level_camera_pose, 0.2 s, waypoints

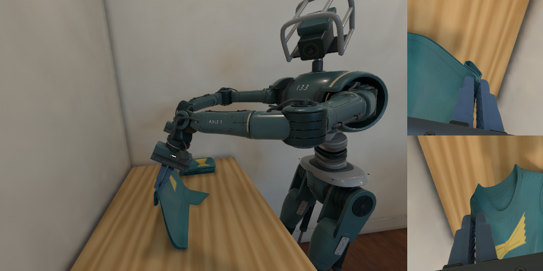R -189 285 981, -47 88 -5, 88 47 8, 4. L -153 282 587, -48 88 -6, -87 -48 -8, 5. Base. Camera 510, -2 23 97, 100 7 0
R453571495453588495588547508004 L462571397452588494413452492005 B500500500

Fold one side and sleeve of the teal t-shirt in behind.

R450568495448586495585552508001 L459567396447585493416447492007
